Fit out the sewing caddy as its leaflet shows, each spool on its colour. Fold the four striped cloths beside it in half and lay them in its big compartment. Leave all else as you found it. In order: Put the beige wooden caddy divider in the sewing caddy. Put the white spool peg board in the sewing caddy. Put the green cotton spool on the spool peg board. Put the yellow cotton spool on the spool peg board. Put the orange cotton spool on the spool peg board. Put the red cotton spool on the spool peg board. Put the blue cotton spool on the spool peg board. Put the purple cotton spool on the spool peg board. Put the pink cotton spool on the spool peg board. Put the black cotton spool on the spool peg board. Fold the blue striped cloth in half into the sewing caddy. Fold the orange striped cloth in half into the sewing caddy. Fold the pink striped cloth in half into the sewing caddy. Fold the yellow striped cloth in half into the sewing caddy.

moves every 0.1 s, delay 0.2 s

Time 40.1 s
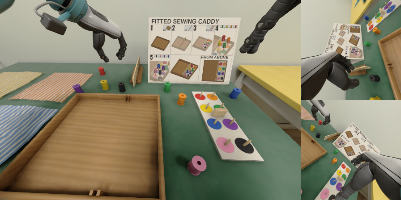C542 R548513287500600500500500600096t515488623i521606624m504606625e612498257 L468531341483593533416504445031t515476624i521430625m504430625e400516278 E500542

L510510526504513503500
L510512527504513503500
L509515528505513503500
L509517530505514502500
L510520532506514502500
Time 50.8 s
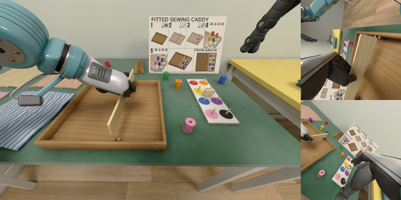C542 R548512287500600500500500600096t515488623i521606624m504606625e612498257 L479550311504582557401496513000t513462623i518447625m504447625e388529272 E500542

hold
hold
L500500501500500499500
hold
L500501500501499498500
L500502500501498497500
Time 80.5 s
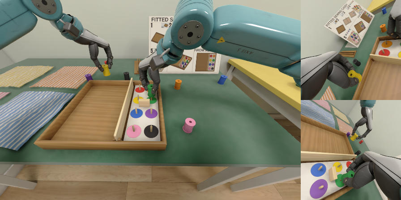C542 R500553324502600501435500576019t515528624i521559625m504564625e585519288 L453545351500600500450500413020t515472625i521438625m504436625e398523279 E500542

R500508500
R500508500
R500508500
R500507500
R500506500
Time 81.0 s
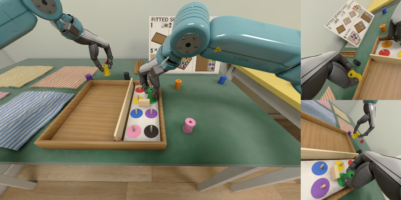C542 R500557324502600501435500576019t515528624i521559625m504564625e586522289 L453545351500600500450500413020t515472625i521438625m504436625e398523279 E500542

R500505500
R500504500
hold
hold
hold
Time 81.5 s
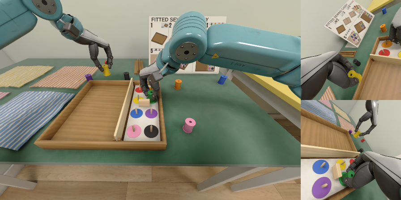C542 R500560324502600501435500576019t515528624i521559625m504564625e586523289 L453545351500600500450500413020t515472625i521438625m504436625e398523279 E500542

Rt501506498i500496499m500498499
Rt499500500i500499500m500499500
Rt500499500i500501500m500501500
Rt500499500i500502500m500502500
Rt500498500i500503500m500503500
Rt500498500i500503500m500503500
Rt500492500i500512500m500508500
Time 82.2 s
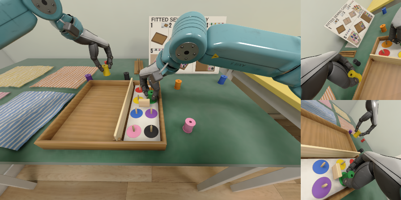C542 R500560324502600501435500576022t515526624i521561625m504566625e586523289 L453545351500600500450500413020t515472625i521438625m504436625e398523279 E500542

Rt500495500
hold
hold
hold
hold
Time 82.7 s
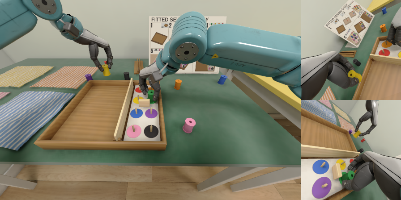C542 R500560324502600501435500576039t515520624i521573625m504574625e586523289 L453545351500600500450500413020t515472625i521438625m504436625e398523279 E500542

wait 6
R500492500t500496500i500504500m500504500 L504500497
R500484500 L509500493
R502476501i500504500 L513500490
R505474504500502500500 L516501488e501496500
R512480510500504500500 L518501487e501494499
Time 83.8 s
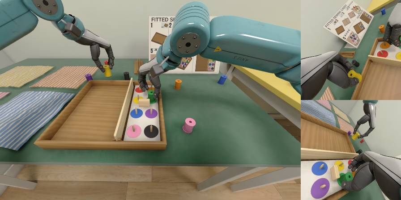C542 R501554324502600501435500576046t515517624i521577626m504578625e585520288 L456545349500600500450500413020t515472625i521438625m504436625e398523279 E500542

R519489516500506500500 L519500486e502496500
R523496520500507500500 L519500486
R524500520500507500500 L518502487
R525502521500507501500 L518501487
R525502521500507501500 L518500486
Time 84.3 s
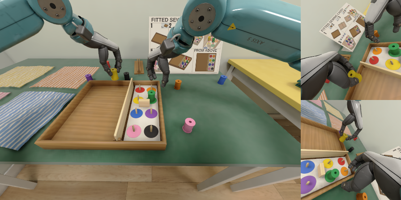C542 R510548332502600501444500583047t515516624i521578625m504578625e589518286 L466545342500600500450500413020t515472625i521438625m504436625e399522279 E500542

R525501520500508500500 L518500487
R524501520500508500500 L518501487
R524501520500507500500 L519501487
R524502521500507500500 L519500487
R524503520500507500500 L518500487
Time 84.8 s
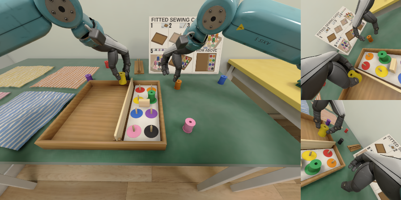C542 R523549343500600500455500589047t515516624i521578625m504578625e594520285 L476546335500600500450500413020t515472625i521438625m504436625e402520281 E500542

R523506519500507500500 L518501486e509493503
R517515514500506500500 L518502486t501486496i500507498
R511523509 L517504487
R505526504500501500500 L514507490
R501525501 L511509492
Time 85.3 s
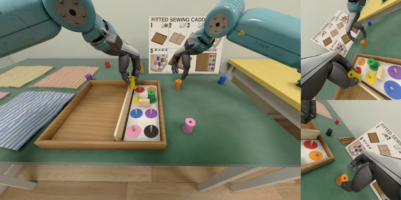C542 R533555352500600500465500594047t515516624i521578625m504578625e597524284 L486546327500600500450500413020t515472625i521438626m504436625e407518283 E500542

R499519500 L508509494
R500514500 L506507496
R500507500 L503504498
R500503499
L500500500
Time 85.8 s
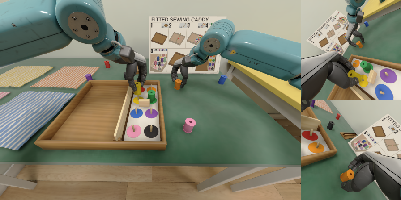C542 R534564352500600500465500594047t515516624i521578625m504578625e598528284 L490550325500600500450500413020t515472624i521438626m504436625e408519284 E500542

R500500500
hold
Rt500506500i500495500m500495500
L500501500501500500500
Ri500495500m500495500 L500502500
Rt500504500i500495500m500495500 L499503500
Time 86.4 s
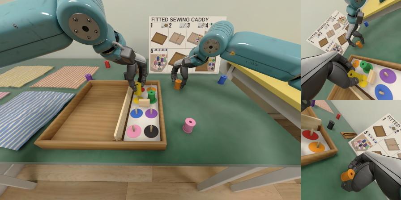C542 R533564352500600500465500594040t515520624i521574626m504574625e598528284 L490550325500600501450501413020t515472624i521438626m504436625e408519284 E500542

Rt500504500i500495500m500495500 L499503500
Ri500495500m500495500 L500504500
Rt500504500i500494500m500495500 L500505500
Rt500504500i500494500m500495500 L500506500
Rt500504500i500494500m500495500 L500506500
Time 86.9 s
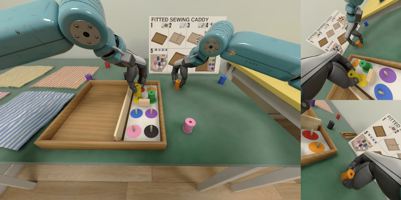C542 R533564352500600500465500594027t515525624i521567626m504568625e598528284 L489552325500600501450501413020t515472624i521438626m504436625e408520284 E500542

Rt500499500i500494500m500498500 L500507500
Rt500504499i500498499 L500508500
Rt501509498i500496498m500499499 L500509500
Rt501513497i499496498m500498499 L500508500
Rt501509498i499496499 L500506500
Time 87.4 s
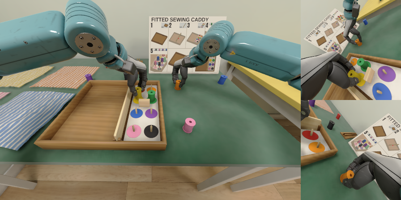C542 R533564352500600500465500594023t515526624i521563625m504565626e598528284 L490556325500600501450501413020t515472624i521438626m504436625e408522284 E500542

Ri499495499m500496499 L500505500
L500504500
L500503500
hold
hold
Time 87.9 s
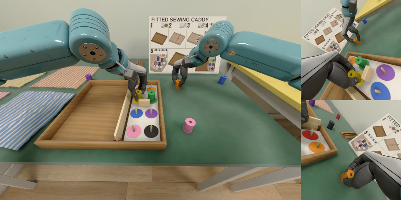C542 R533564352500600500465500594021t516528624i521563625m504565626e598528284 L490559325500600501450501413020t515472624i521438626m504436625e407524285 E500542

hold
Lt501494498i500504499m500502499
Lt500499500i500501500m500501500
Lt500501500i500499500m500499500
Lt500501500i500498500m500498500
Rt499508498 Lt500501500i500497500m500497500
Lt500502500i500497500m500497500
